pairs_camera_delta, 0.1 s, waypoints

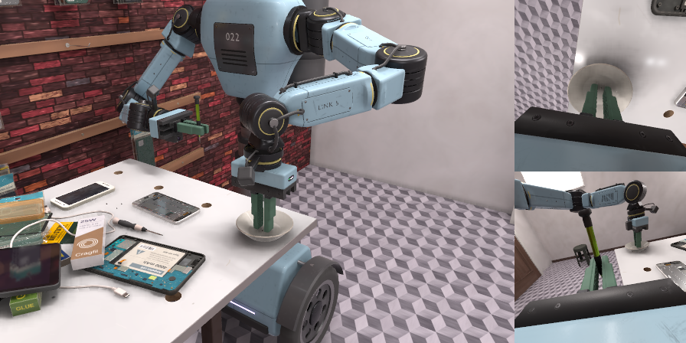R -136 -102 1022, 84 21 -50, -54 34 -77, 8. L 12 97 794, 1 92 40, -84 -21 51, 12. Camera 427, 0 -92 -39

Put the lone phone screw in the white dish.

R: position x=+0 y=+0 z=+0 rotation rx=+0.0 ry=+0.0 rz=+0.0 grip=-8 | L: position x=+0 y=+0 z=+0 rotation rx=+0.1 ry=-0.1 rz=-0.3 grip=+3
